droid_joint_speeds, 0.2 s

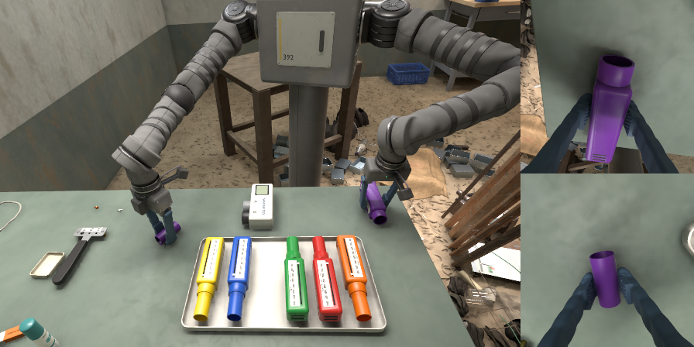R joints 59 18 -46 54 87 -118 -102, 673 -230 17, 0 0 -100, 28 96 0, 27. L joints 71 61 -91 114 -124 98 41, 396 283 25, -20 -6 -98, 30 -95 0, 38. Camera 1073 225 609, -74 -31 -60, -35 94 -6

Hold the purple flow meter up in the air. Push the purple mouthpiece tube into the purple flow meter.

[0.00, 0.00, 0.00, 0.00, 0.00, 0.00, 0.00, 0.88, 0.00, 0.00, 0.00, 0.00, 0.00, 0.00, 0.00, 0.80]
